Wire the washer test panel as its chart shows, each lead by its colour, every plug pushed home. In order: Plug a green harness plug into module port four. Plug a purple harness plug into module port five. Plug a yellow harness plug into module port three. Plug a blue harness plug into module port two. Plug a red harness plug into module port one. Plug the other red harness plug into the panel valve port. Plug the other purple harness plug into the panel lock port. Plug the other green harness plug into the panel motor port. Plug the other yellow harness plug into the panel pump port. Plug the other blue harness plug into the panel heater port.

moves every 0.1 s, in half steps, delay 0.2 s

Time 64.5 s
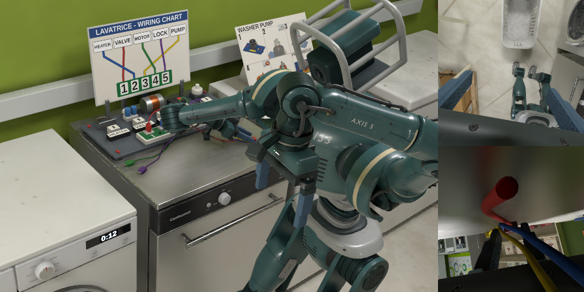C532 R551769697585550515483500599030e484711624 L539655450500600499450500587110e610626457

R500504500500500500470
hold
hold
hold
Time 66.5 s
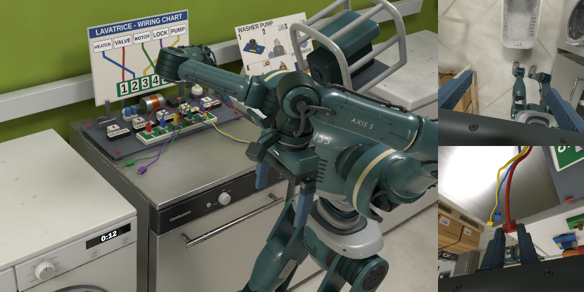C532 R526734699552585509468509594019e480666623 L539655450500600499450500587110e610626458

R405480507490492525500e514460513
R405484507488492526500
R404488505488494526500
R405494507488494526500
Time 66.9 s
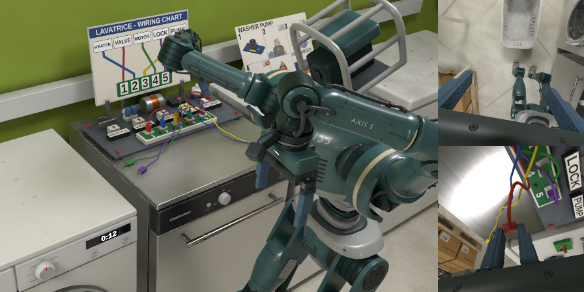C532 R504728700534594504461510592019e483658625 L539655450500600499450500587110e610626457

R404496505488492526500
R405500507488492526500
R405504507488494526500
R405512507488494526500
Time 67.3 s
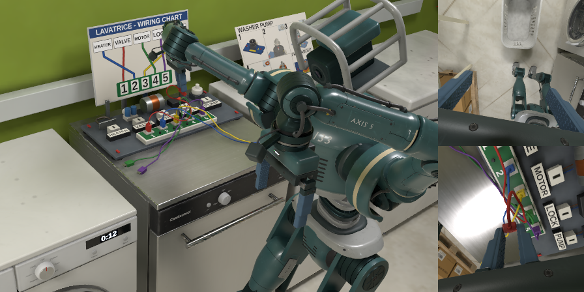C532 R481726702513599496453510588019e486654633 L539655450500600499450500587110e610626457

R406518507490494525500e515510548
R411530508488494526500
R417542508488494526500
R438558507488494526500
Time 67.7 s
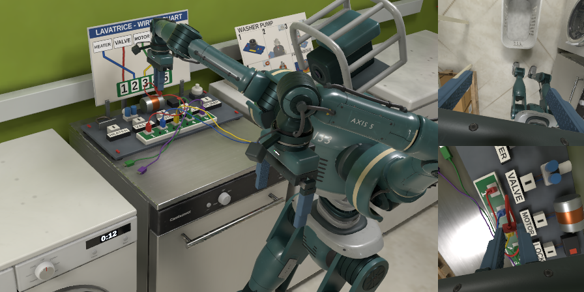C532 R462728703497599488448509585019e489656641 L539655450500600499450500587110e610626457

R458566505489494528500
R481562505491494527500
R497552505490494525500
R503542503490494525500
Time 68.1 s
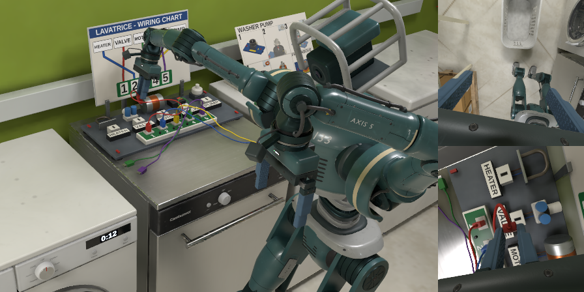C532 R448739704479595478443506582019e492665652 L539655450500600499450500587110e610626457

R505532503490494523500
R504518501493496514500
hold
hold
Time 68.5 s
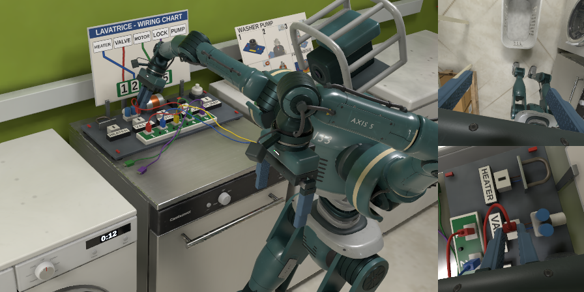C532 R448749705462588470438500579019e496669659 L539655450500600499450500587110e610626457

hold
R503506503499500502500
R503512503497500505500
R501514504
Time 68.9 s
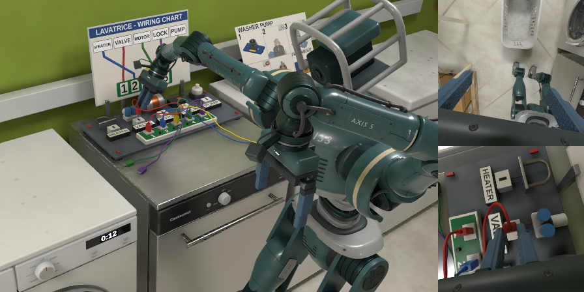C532 R448749705461586469438500578019e497670660 L539655450500600499450500587110e610626457

R501514502
R500514500
R499512498501500502500e506500507
R500514500
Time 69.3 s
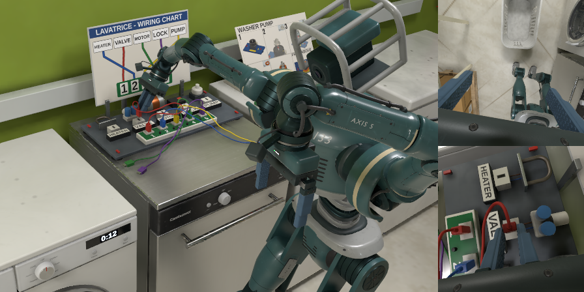C532 R448752706459585468438499578019e498672662 L539655450500600499450500587110e610626457

R501518502
R501522502
R500526500
R500524500
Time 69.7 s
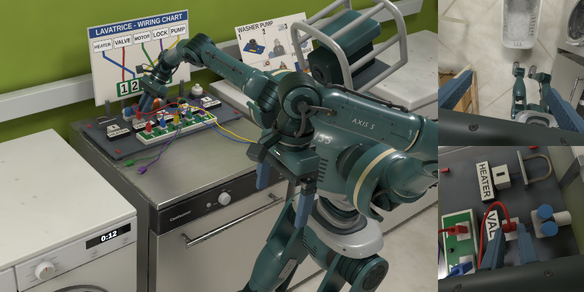C532 R448754705458585468437498578019e499672663 L540655450500600499450500587110e610625457

R501516502
R501508502
R500498500
R500496500
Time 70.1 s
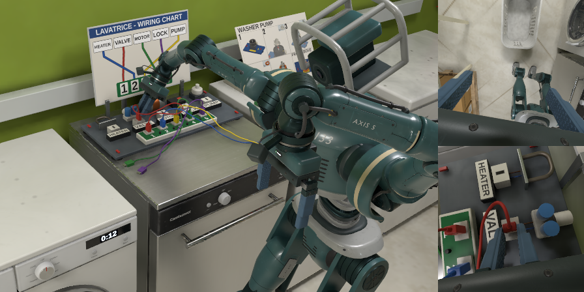C532 R448755705457584467437498578019e500674664 L540655450499600499450500587110e610626457

hold
hold
R500496500500500500511
hold
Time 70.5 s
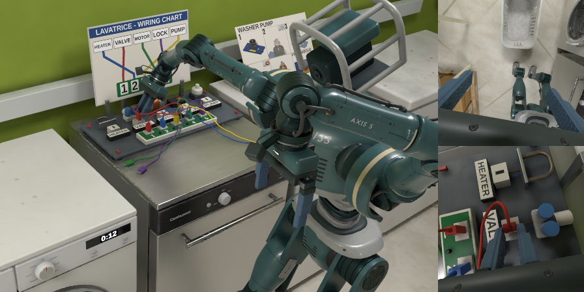C532 R448755705458585468438499578019e499673663 L539655450500600499450501587110e610626457

hold
hold
R503488503
R509464510
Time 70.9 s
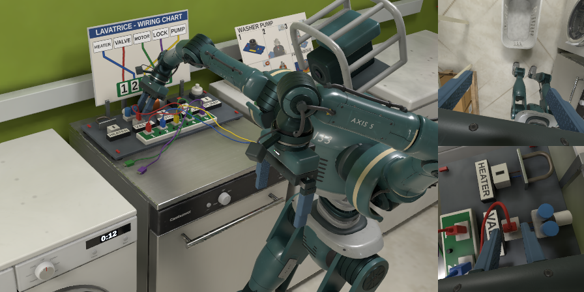C532 R448755705458585468438499578030e499672663 L539655450500600499450500587110e610626457

R508436514
R504414515
R500404515e504462493
R497400513e507462496
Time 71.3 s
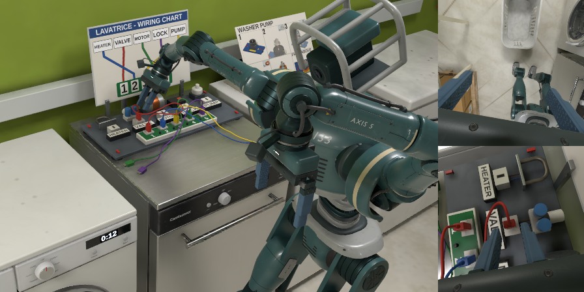C532 R449747707458585468438499578030e499669662 L539655450500600499450501587110e610626457

R497398511e507466496
R494396508e509468495
R495396505e512470499
R496396501e513472503
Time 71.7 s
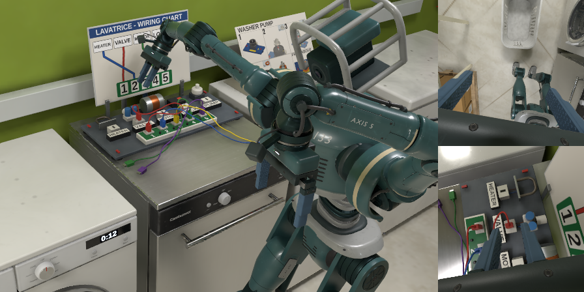C532 R449722711458585468438499578030e500659660 L539655450500600499450501587110e610625457

R498398494491510496500e518474505
R502400485477530490500e520472505
R505420472471538485500e510468491
R507458459474534486500e494462471
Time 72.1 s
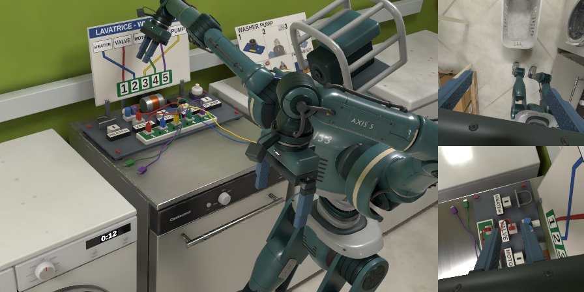C532 R449699710458584467443504582030e504652660 L539655450500600499450500587110e610626457

R510482452476528488500
R510488452478526487500
R508492462485518490500
R505498482493508496500
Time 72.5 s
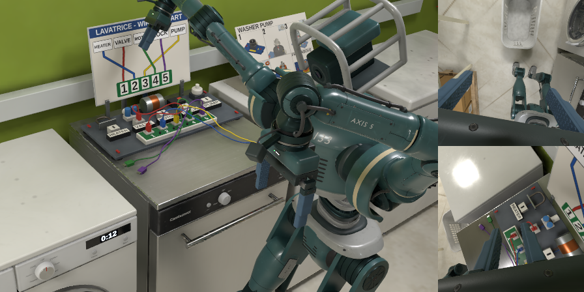C532 R451690703457582461464524590030e503646654 L539655450500600499450501587110e610626457

hold
hold
hold
hold
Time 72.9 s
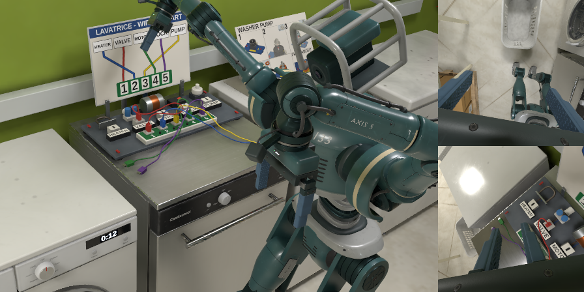C532 R452689698457581459473532591030e501643650 L539655450500600499450501587110e610626457

R499498498
R498500492 B500498498
R495500483500498500500 B501496495
R493500473500496500500 B501493491
R490500463500494500500 B502490488
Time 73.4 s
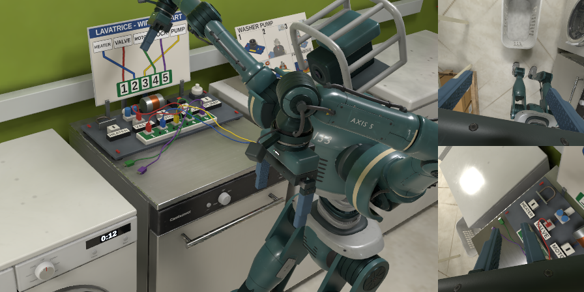C532 R452689698457581459473532591030e501642649 L539655450500600499451500587110e609626458

R490502457500494500500 B502488487
R489502451500494500500 B503487485
R488500447500494500500e490480457 B503487484
R490498447500494500500 B503487484
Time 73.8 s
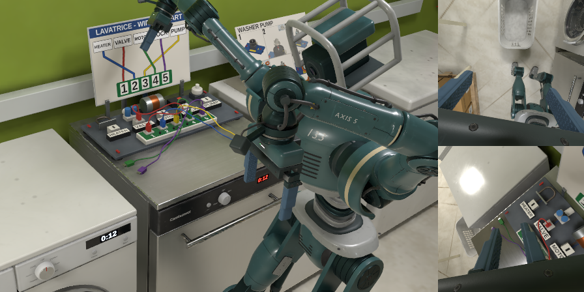C532 R452689698457581459473531591030e498640649 L532655456500600499453500588110e603626460

R491498451499494498500 B502487484
R492500456499494498500 B502488486
R493502465500494500500 B502490489
R494500471 B502493491
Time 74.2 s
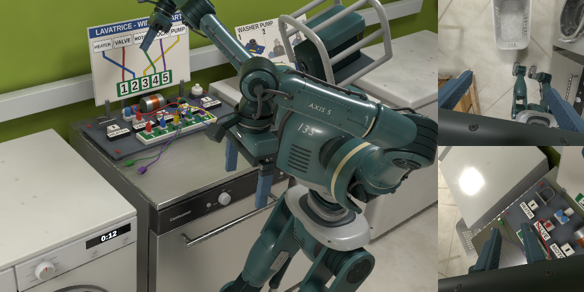C532 R451689698457581460473531591030e496636648 L523655463500600499458501591110e594625465

R497498482500498500500 B501496494
R500498494
hold
hold
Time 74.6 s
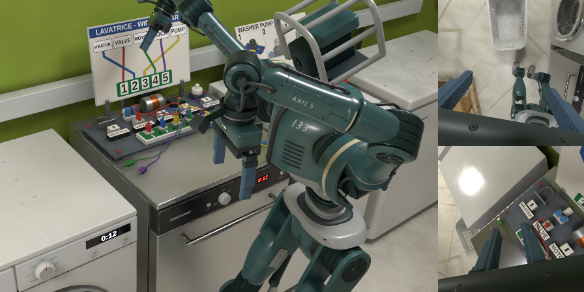C532 R451689698457581460473531591030e495635649 L518655468500600499460501592110e589625467

hold
hold
hold
R500498500 L500504500
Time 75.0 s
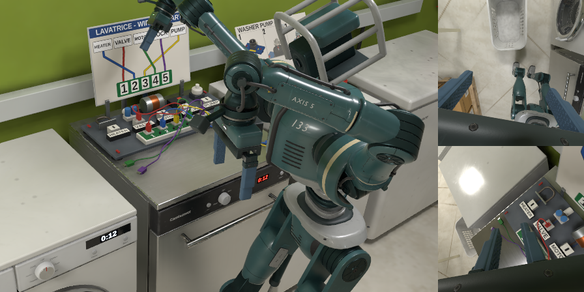C532 R452689698457581460473531591030e495635649 L518655468500600499460500592110e589626467

Re504508499 L500512500e500512500
Re506516498 L500520500e500522500
Re506520500 L500526500e498528501
Re506520500 L500526500e500526500
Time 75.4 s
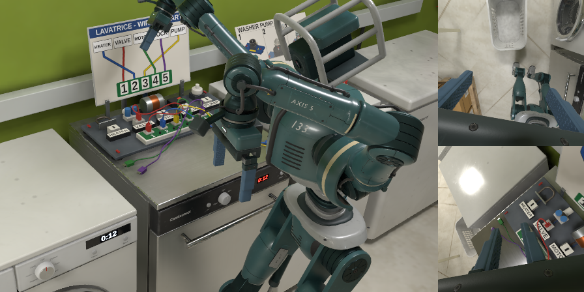C532 R452689698457581460473531591030e495636649 L518657468500600499460500592110e589627467

R500500500e506518500 L500522500e501522502
R500502500e504510501 L500514500e500514500
hold
R500500500
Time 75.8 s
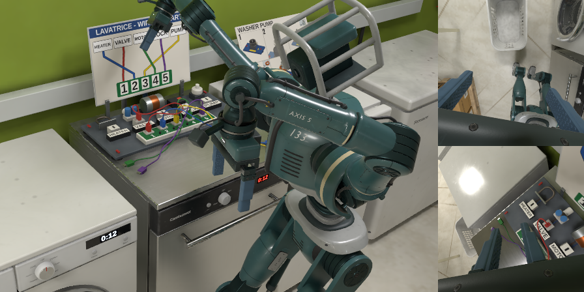C532 R452689698457581460473531591030e496640649 L518662468500600499461501592110e589633467

hold
hold
R504510478490510494500
R511516456482522488500
R513518447480524487500
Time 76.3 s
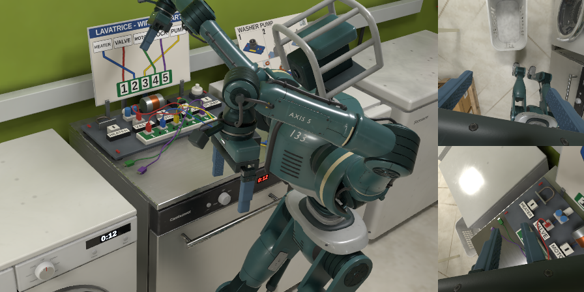C532 R452689698457581459474532591030e496640649 L518663468500600499460501592110e589633467

R512520445477526485500e498492461
R516538436470534479500e508482462
R519556426462544473500e504486462
R519566426459546470500
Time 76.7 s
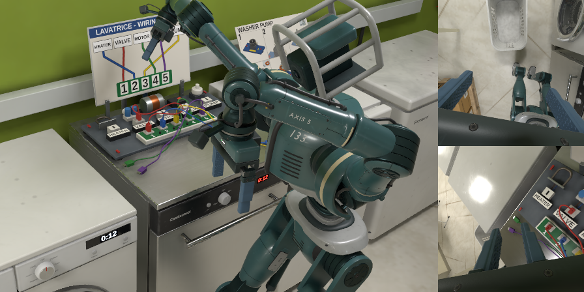C532 R454694686457578454497550587030e495639640 L518663468500600499460501592110e589633467

R519574431458546468500
R518580437460544467500
R517584441460542465500
R514586446459542463500
